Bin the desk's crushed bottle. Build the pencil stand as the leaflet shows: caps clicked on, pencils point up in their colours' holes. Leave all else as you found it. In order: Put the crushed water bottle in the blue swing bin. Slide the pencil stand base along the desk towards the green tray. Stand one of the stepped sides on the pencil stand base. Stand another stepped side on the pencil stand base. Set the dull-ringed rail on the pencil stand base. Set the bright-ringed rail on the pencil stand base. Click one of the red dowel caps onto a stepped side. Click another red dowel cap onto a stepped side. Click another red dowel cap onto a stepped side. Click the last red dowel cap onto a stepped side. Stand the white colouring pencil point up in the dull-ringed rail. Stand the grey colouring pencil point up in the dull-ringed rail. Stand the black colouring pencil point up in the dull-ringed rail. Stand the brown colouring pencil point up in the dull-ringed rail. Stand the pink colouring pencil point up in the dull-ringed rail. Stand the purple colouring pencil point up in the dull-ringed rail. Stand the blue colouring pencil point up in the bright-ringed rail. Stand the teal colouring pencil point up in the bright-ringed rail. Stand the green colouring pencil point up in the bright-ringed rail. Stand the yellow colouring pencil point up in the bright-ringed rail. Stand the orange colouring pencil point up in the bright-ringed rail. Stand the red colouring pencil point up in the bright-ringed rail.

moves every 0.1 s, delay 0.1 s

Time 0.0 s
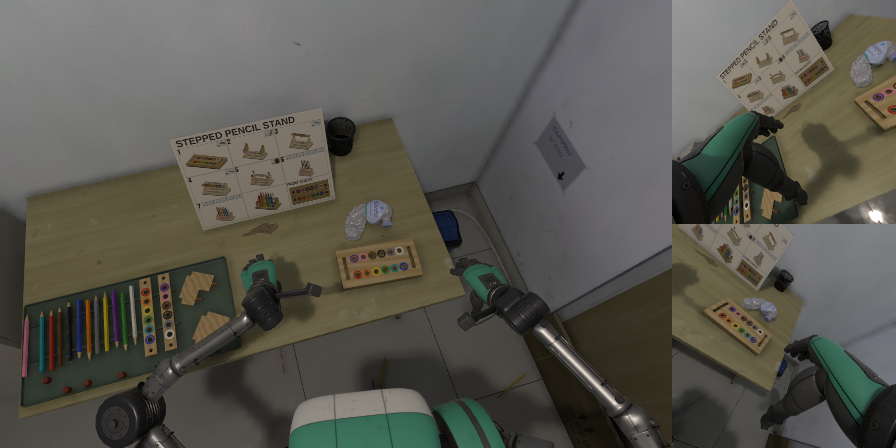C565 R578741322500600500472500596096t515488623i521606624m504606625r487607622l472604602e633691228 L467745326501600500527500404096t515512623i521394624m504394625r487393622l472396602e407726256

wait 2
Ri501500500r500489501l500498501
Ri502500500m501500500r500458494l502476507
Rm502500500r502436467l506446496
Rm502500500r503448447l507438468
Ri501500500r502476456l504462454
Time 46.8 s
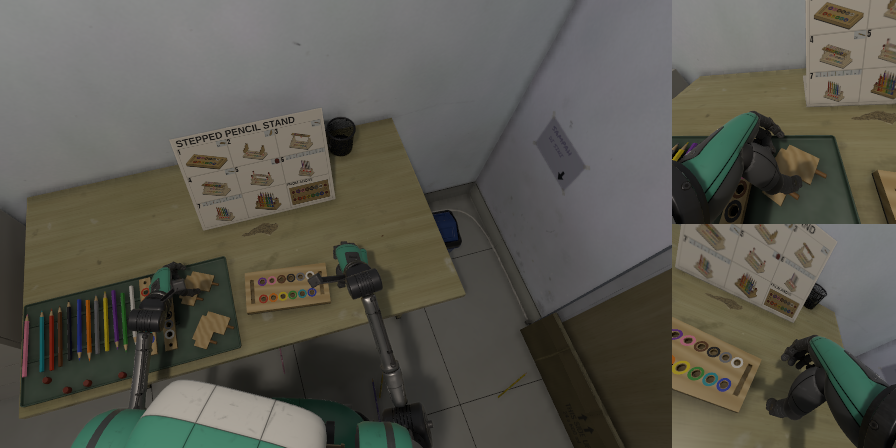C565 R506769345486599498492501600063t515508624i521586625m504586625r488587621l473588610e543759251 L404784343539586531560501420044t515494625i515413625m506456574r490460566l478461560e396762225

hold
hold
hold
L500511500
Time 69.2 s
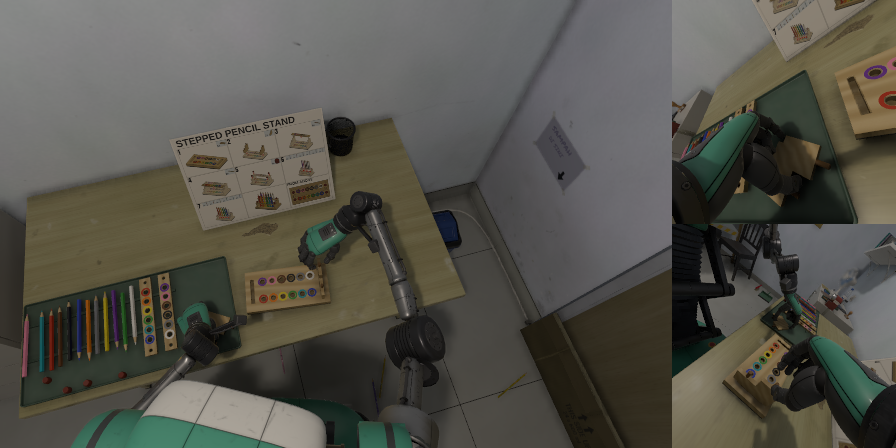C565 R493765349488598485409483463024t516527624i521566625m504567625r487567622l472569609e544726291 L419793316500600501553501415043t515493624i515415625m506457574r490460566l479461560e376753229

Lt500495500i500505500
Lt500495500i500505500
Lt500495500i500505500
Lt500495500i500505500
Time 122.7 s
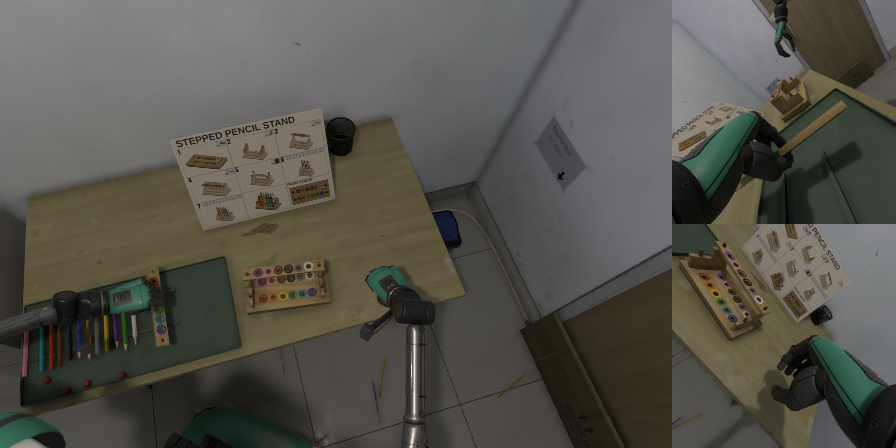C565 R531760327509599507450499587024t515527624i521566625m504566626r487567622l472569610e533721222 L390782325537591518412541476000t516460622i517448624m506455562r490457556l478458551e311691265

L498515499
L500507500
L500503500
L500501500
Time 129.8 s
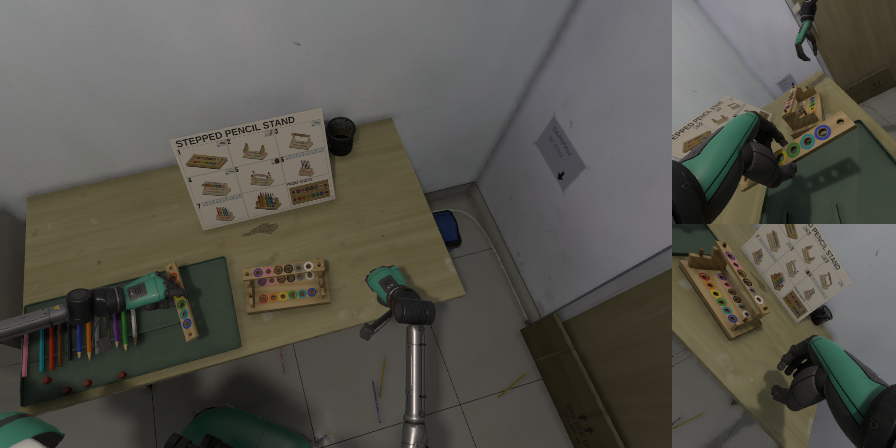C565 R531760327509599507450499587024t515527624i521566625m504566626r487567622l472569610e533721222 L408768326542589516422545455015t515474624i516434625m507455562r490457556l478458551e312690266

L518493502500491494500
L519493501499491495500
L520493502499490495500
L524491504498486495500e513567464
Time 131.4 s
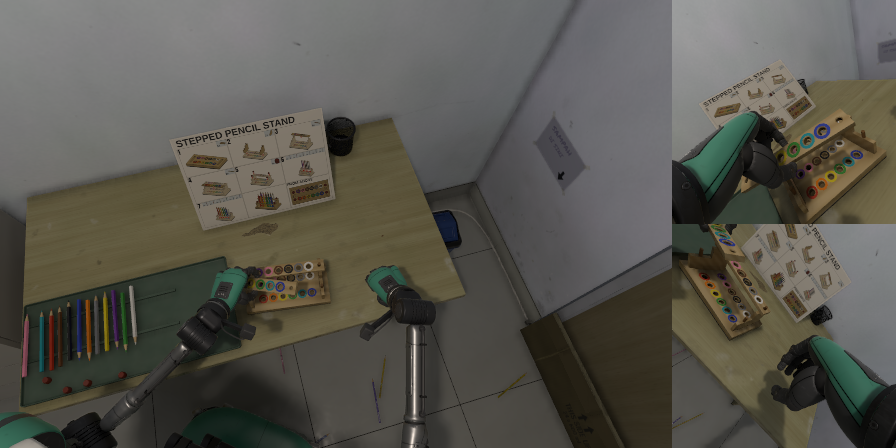C565 R531760327509599507450499587024t515527624i521566625m504566626r487567622l472569610e533721222 L457758333526592531496533406015t516475624i516434625m507455562r490457556l478458551e379753246

L527503504495486511500e539489530
L527504504495487511500e539485530
L525507504495488511500e536482528
L521512504495490509500e528483524
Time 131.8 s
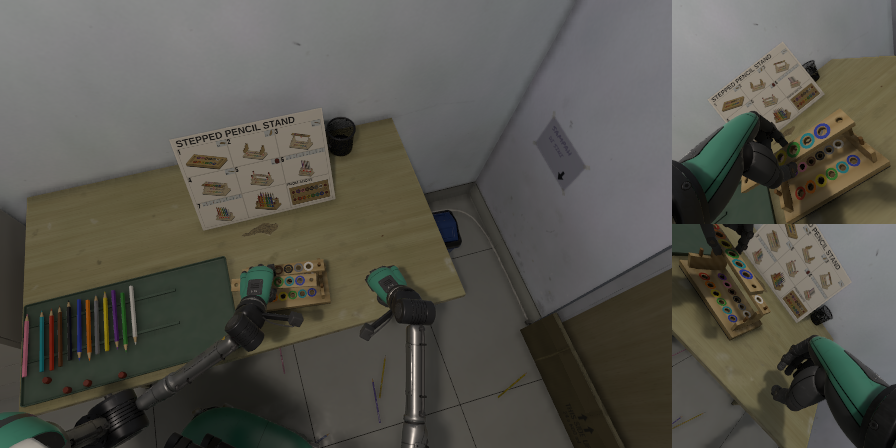C565 R531760327509599507450499587024t515527624i521566625m504566626r487567622l472569610e533721222 L468760334505596527509526404015t516475624i516434625m507455562r490457556l478458551e395747258

L514518503496492506500e518486519
L507522501498496503500e505492514
L502521500e496496511
L500516500500500500500e494498508
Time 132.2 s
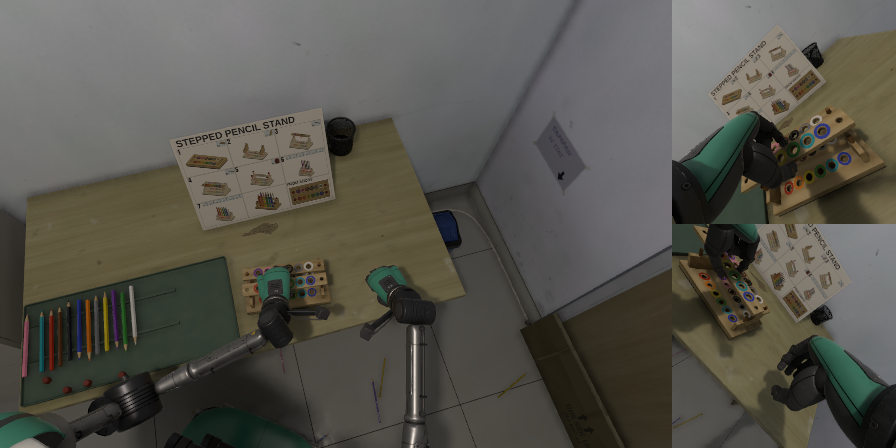C565 R531760327509599507450499587024t515527624i521566625m504566626r487567622l472569610e533721222 L471769335497597524515524404015t516475624i516434625m507455562r490457556l478458551e398743264

L500510500e496499506
L500505500e496498506
Le496498505
hold
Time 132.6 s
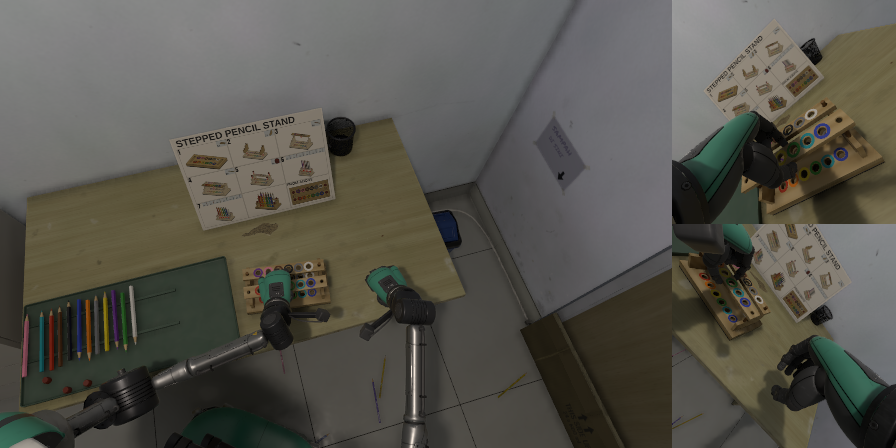C565 R531760327509599507450499587024t515527624i521566625m504566626r487567622l472569610e533721222 L471772335497597524515524404015t516475624i516434625m507455562r490457556l478458551e397742267

hold
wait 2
L500502499499500501500
L500503498499501501500
L500504498
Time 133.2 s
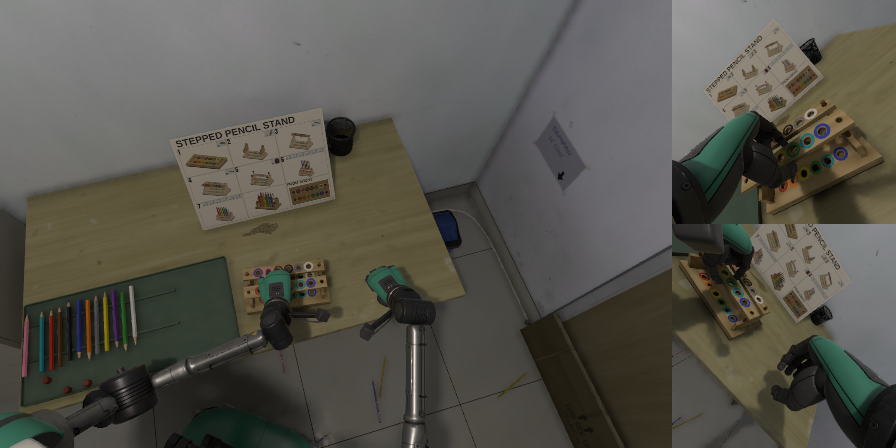C565 R531760327509599507450499587024t515527624i521566625m504566626r487567622l472569610e533721222 L471772335496597523515524404015t516475624i516434625m507455562r490457556l478458551e397742267

L499504498
L499503499500501501500
hold
hold
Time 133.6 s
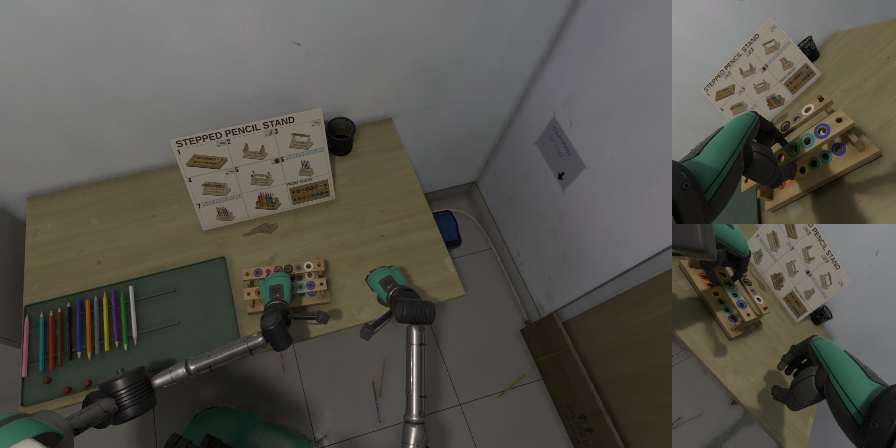C565 R531760327509599507450499587024t515527624i521566625m504566626r487567622l472569610e533721222 L471774334496597523513524404015t516475624i516434625m507455562r490457556l478458551e396742266

L500500500
L500501501499500500500
L500503501
L501503500
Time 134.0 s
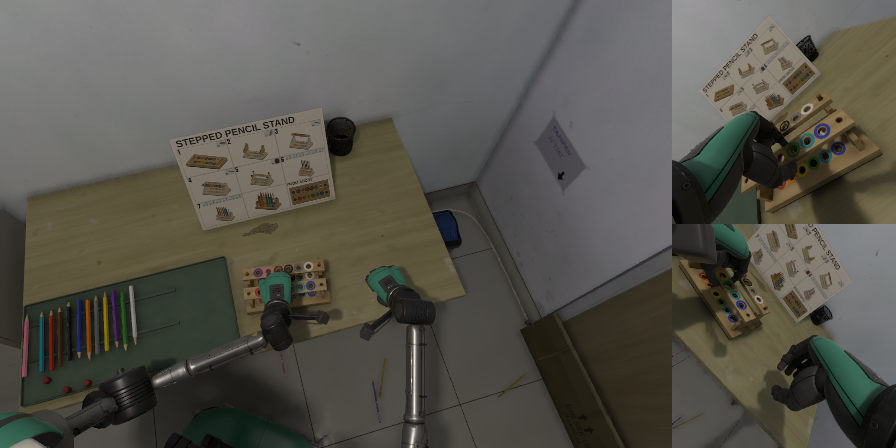C565 R531760327509599507450499587024t515527624i521566625m504566626r487567622l472569610e533721222 L471774334495597522513523403015t516475624i516434625m507455562r490457556l478458551e397742267

L500503499
hold
hold
L500500500
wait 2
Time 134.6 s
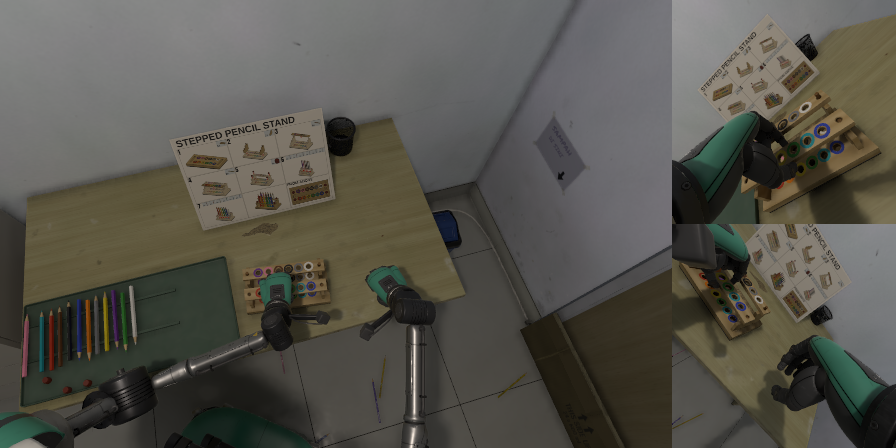C565 R531760327509599507450499587024t515527624i521566625m504566626r487567622l472569610e533721222 L471775334495597522513523403015t516474624i516434625m507455562r490457556l478458551e397742266

L500502500
L500506500501500499500
L500508500
L500508500t500492498i500508498
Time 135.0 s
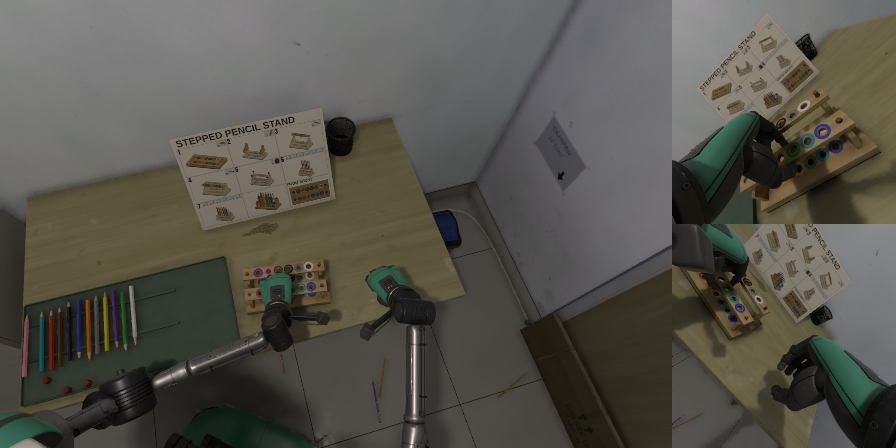C565 R531760327509599507450499587024t515527624i521566625m504566626r487567622l472569610e533721222 L471778334496597523513523404015t516474624i516434625m507455562r490457556l478458551e396743266

L500505498503500500500t500497500i500503500
L500503497506500500500t500501500i500499500
L500502496507500500500i501499500
L500501495507500501500t501502500i501499500
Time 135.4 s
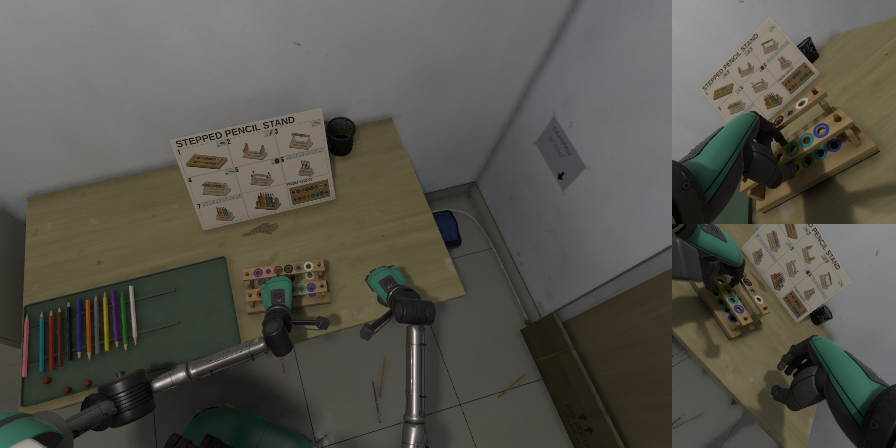C565 R531760327509599507450499587024t515527624i521566625m504566626r487567622l472569610e533721222 L471779334496595530513530405018t516475624i515430626m507455562r490457556l478458551e395744265

L501498496506500501500t500503500i500499500
L501496496505500501500
L501493495504500501500i500502499
L500489494m500500501r500501501l500500501
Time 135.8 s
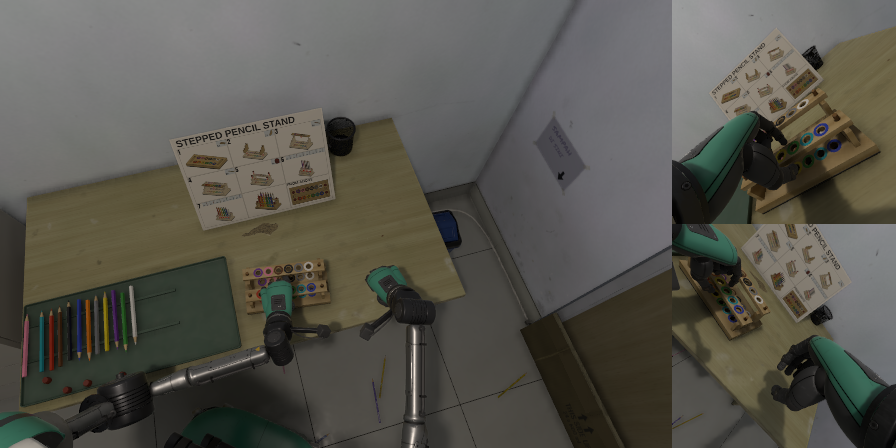C565 R531760327509599507450499587024t515527624i521566625m504566626r487567622l472569610e533721222 L472778333495593536513536408021t516478624i515429626m507455562r490457556l478458551e395744264

L500475496501500500500i500499500m500501505r500502503l501502503
L500464499m500502507r500501503l500501503e500497508
L500470500m500501508r500502506l501502505
L500485500t499500500m500500506r500500504l500501503
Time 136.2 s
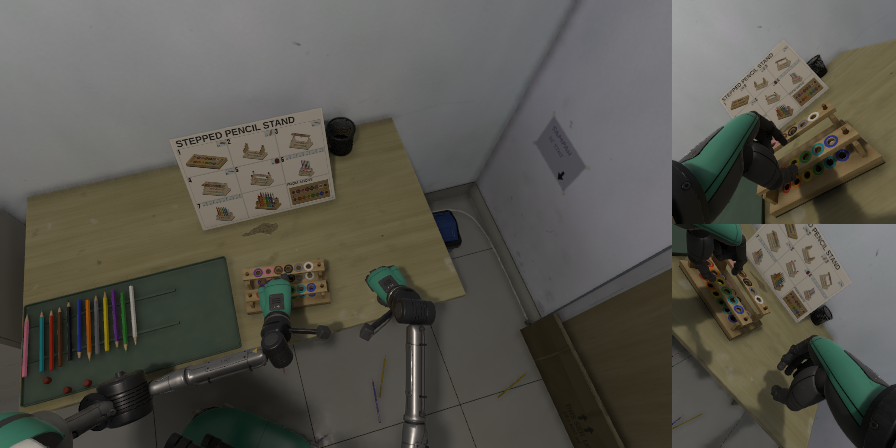C565 R531760327509599507450499587024t515527624i521566625m504566626r487567622l472569610e533721222 L472766331495593538513538408021t516478624i515429625m507457569r490459560l478460555e395743266

L500494500m500500505r500501503
Lr500500502l500500502
Lr500500502
Lr500500502
Li500499500r500500502l501500501
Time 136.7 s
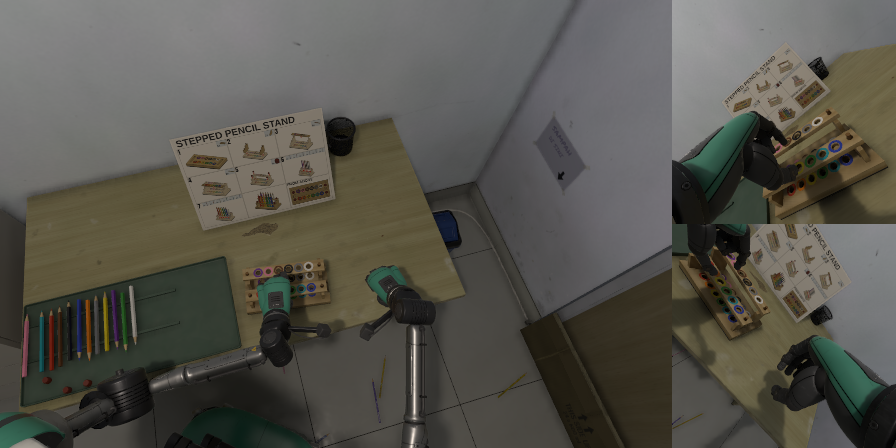C565 R531760327509599507450499587024t515527624i521566625m504566626r487567622l472569610e533721222 L472765331495593538513538408021t515478624i516428625m507457574r490459564l478461558e395743266

Lt500504501i500494501m499500504
Lt500514502i501484502m499497520
Lt500525501i504475500m498476542l500500501
Lt500528498i507474498m499445545
Lt500521497i506481497m500449530
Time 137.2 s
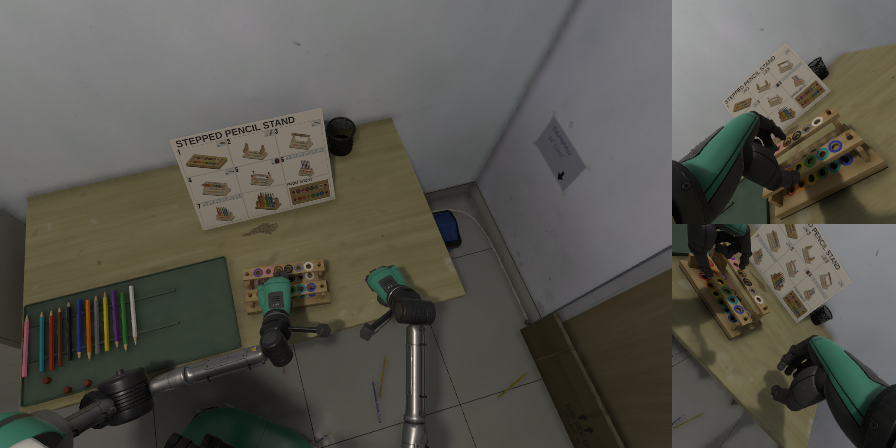C565 R531760327509599507450499587024t515527624i521566625m504566626r487567622l472569610e533721222 L472765331495593538513538408054t515497626i518408627m505446607r490459566l479461559e395743266

Li505491498m502460509
Lm502482500
hold
L498500499499501500500t500498501i500503501m500504500
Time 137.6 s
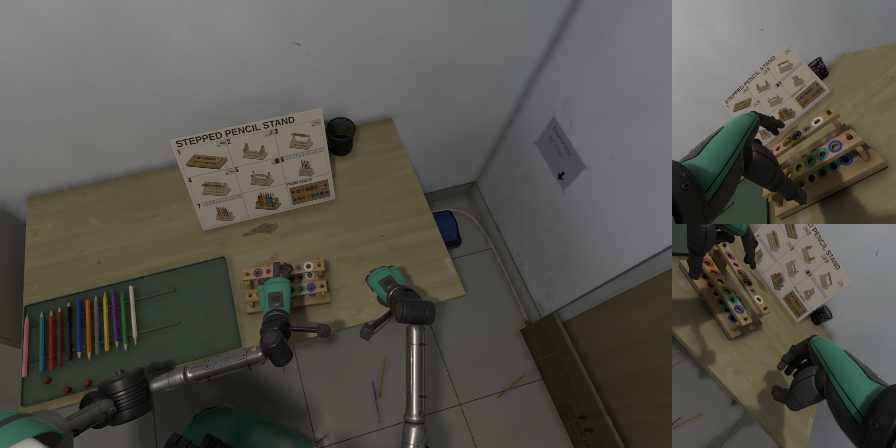C565 R531760327509599507450499587024t515527624i521566625m504566626r487567622l472569610e533721222 L472765331495593538513538408096t515512623i524394624m506396625r490459566l478461560e395743266

L487502495494503498500t500492501i500509501m500512500
L472504489487506496500t500489501i500512501m500512500
L456507483480510495500t500487501i500511500m500512500e449510495
L446508479476513494500i500510499m500512500e437507493
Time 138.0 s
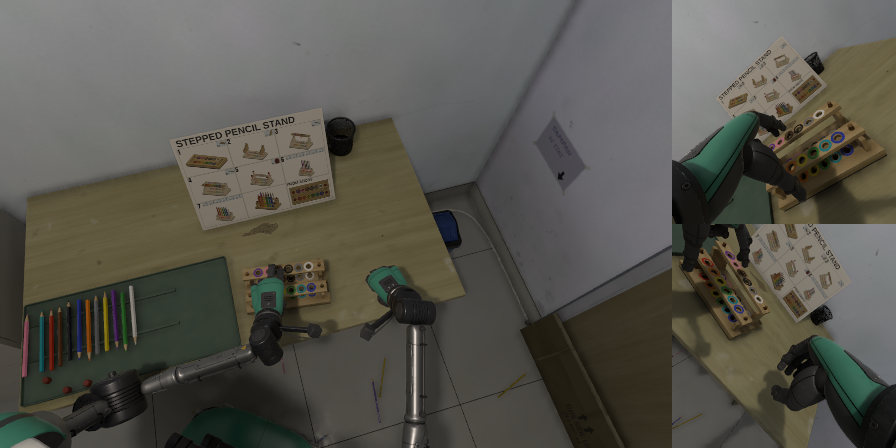C565 R532760327509599507450499587024t515527624i521566625m504566626r487567622l472569610e533721222 L467766329499596529509529405087t515506624i524404626m506405625r490459566l478461560e388746265

L440509475478515494500i500511500m500512500e431503487
L439510473481516495500t500497498i500512500m500512500
L439511472484516495500t500493499i500512500m500512500
L439511472487516496500t500490500i500512500m500512500
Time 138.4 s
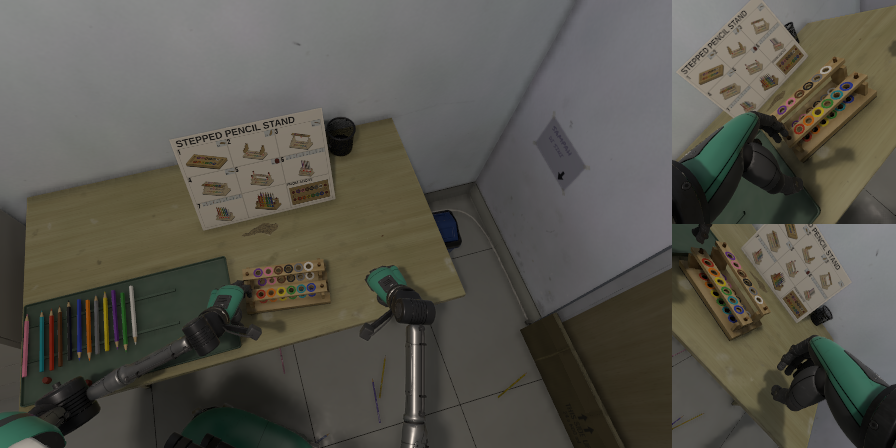C565 R531760327509599507450499586024t515527624i521566625m504566626r487567622l472569610e533721222 L443770318510600498490499401063t515496625i524417626m506420625r490459566l479461560e360747260

L439511471490516496500t500489500i500512500m500512500
L440511471493515497500t500489500i500510500m500505500
L443510472495514497500t500489500i500506500m500504500
L447509473497514498500t500489500i500503500
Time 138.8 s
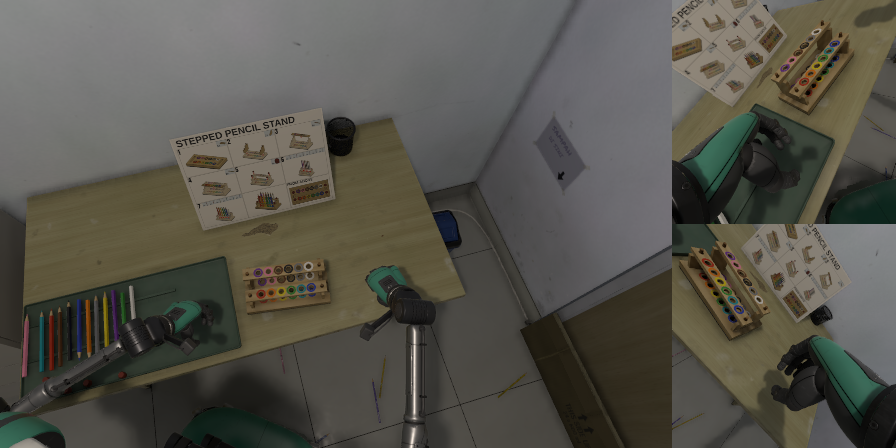C565 R531760327509599507450499586024t515527624i521566625m504566626r487567622l472569610e533721222 L414775305513597480465486407034t515482624i524433626m506433625r490459566l479461560e323730244

L451508474500514499500t500499500i500502500e462455462
L453509475503514500500t500496499i500504499m500504499r500500499l500500499e481473444
L450510474506513502500t500496500i500501500m500501500r500500501l501500500e496484429
L444510472510514504500t500496500i500501500m500501500r500501500e508484419
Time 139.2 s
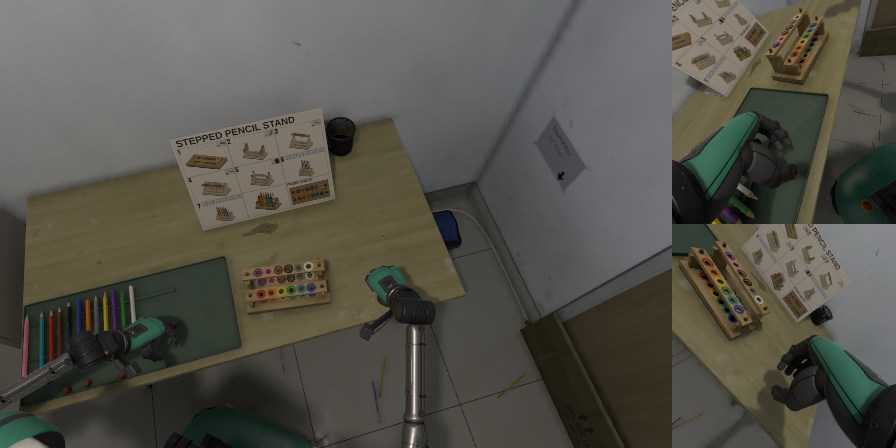C565 R531760327509599507450499587024t515527624i521566625m504566626r487567622l472569610e533721222 L396779296512597479449488415026t515477624i524436625m506435625r490459566l478461559e313717231

L445510472512514505500t500500501i500498500m500498500l500500501e516482422
L455509477512511505500t500498500e519484438
L469507484509508504500m500499500e518490458
L482504491506505503500e513495476
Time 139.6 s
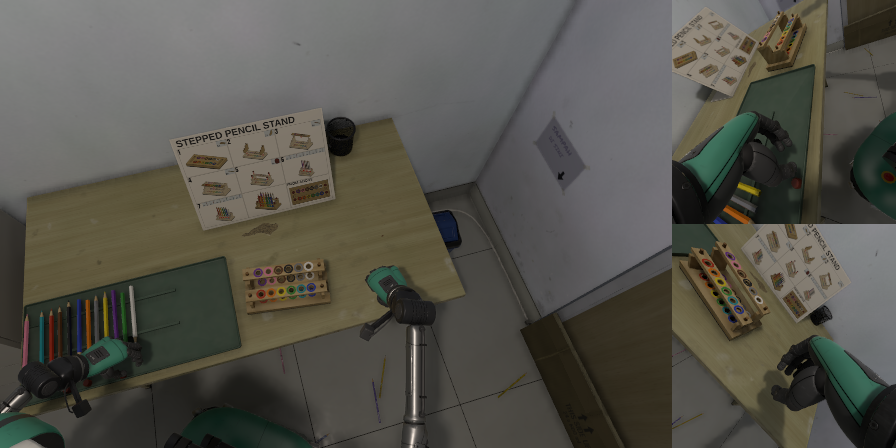C565 R531760326509599507450499587024t515527624i521566625m504566626r487567622l472569610e533721222 L374782285504600494435498424023t515474625i524436625m506435625r490460566l479461560e317710200

L491502496503503502500e508499488
L495502497e507503491
Le507505493
L499500499500500500500
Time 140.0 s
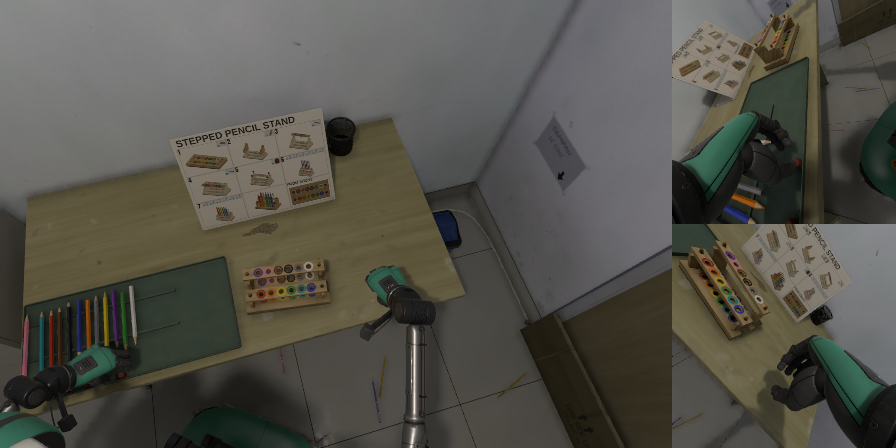C565 R531760327509599507450499587024t515527624i521566625m504566626r487567622l472569610e533721222 L368784283501600499431500427021t515471624i524435625m506435625r490460566l478461560e323710192

hold
hold
hold
L497511501501500501500e507509498
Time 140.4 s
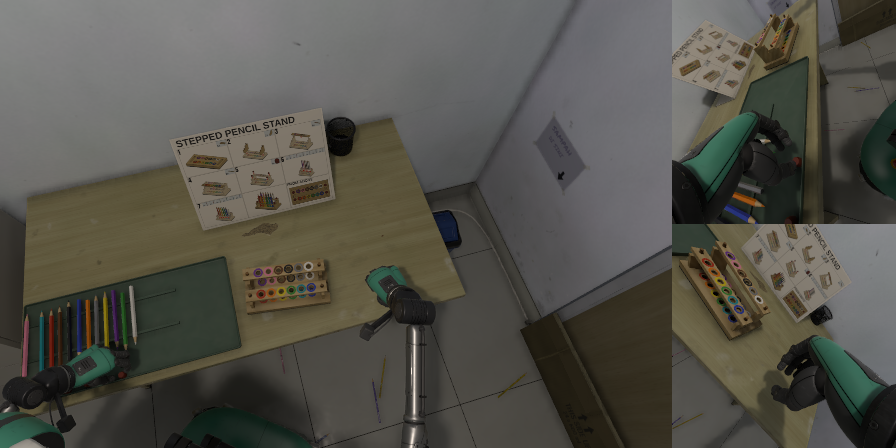C565 R531760327509599507450499587024t515527624i521566625m504566626r487567622l472569610e533721222 L368784283501600499431500427021t515471624i524435625m506435625r490460566l478461560e323710192

L494521502e514518496
L495521502e517521496
L498515501e517518496
L500509500
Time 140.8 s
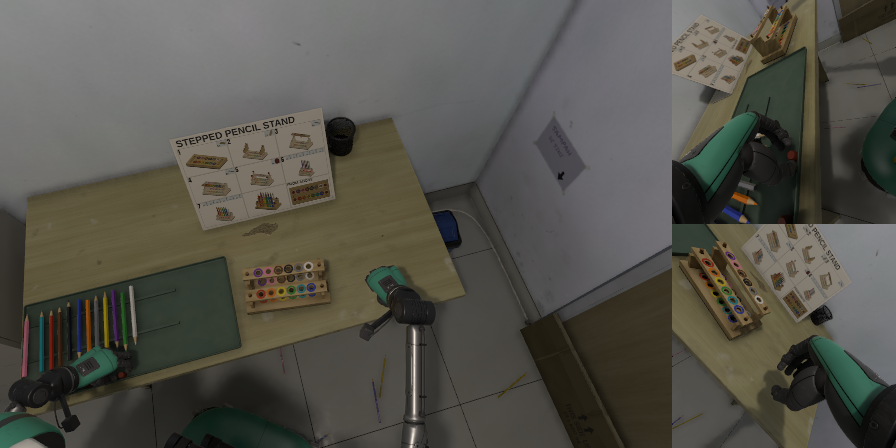C565 R531760326509599507450499586024t515527624i521566625m504566626r487567622l472569610e533721222 L367790283500600500431501427022t515472624i524435625m506435625r490460566l478461560e329717190

Lt500497500i500502500m500503500
Lt500495500i500504500m500505500
Lm500505500
Li500504500m500505500
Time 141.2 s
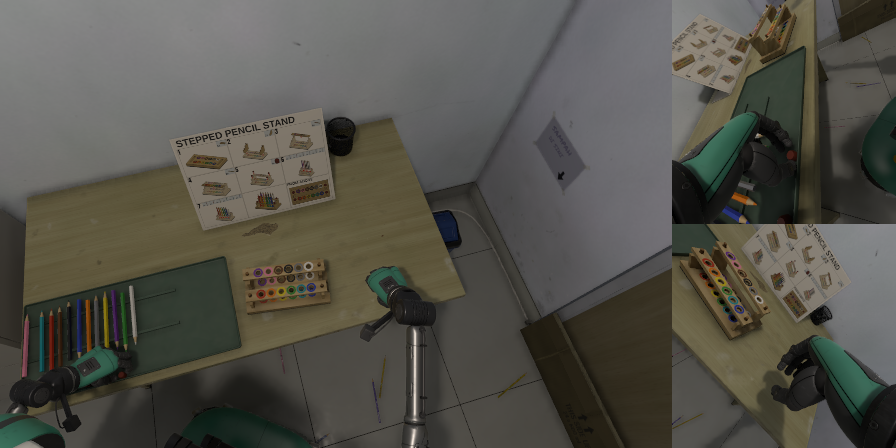C565 R531760326509599507450499587024t515527624i521566625m504566626r487567622l472569610e533721222 L367791283500600500431500427018t515471624i524438625m506438625r490460566l478461560e330718190

Lt500495500i500504500m500505500
Lt500495500i500504500m500505500
Lt500494500i500504500m500505500
Lt500493499i500504500m500505500
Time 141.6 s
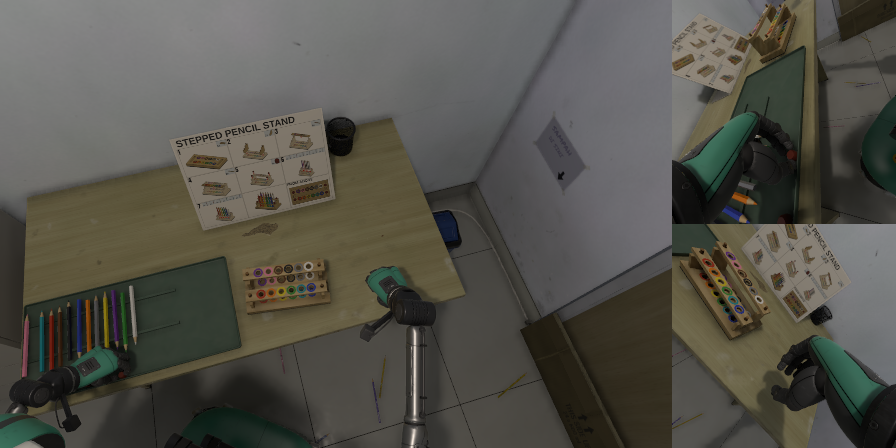C565 R531760326509599507450499587024t515527624i521566625m504566626r487567622l472569610e533721222 L366790283499600500431499427011t515470625i524443625m506445625r490460566l478461560e330718190

Lt500492499i500504500m500504500
Lt500491499i500505500m500503500
Li500505500
Lt500494498i499501499m500501499
